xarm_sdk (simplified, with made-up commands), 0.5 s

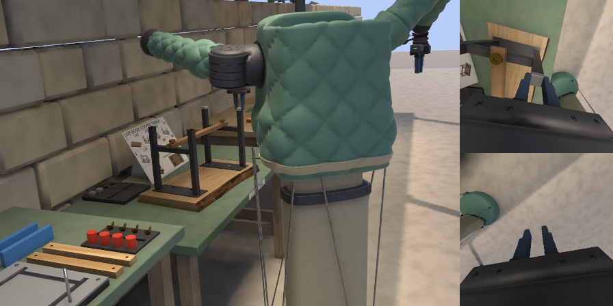R 507 -770 1221, 0 0 -100, 55 -84 0, 22. L 827 17 1074, 0 0 -100, -69 -73 0, 24. Base. Camera -1429 601 1491, 94 -22 -27, -24 -97 -6
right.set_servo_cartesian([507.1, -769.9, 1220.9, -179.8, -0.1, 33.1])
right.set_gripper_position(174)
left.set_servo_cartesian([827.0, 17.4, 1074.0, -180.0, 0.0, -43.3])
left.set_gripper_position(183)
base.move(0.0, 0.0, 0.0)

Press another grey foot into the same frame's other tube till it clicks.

right.set_servo_cartesian([506.2, -769.9, 1221.5, -179.9, -0.2, 33.1])
left.set_servo_cartesian([827.2, 18.1, 1076.5, -180.0, 0.1, -43.3])
left.set_gripper_position(276)
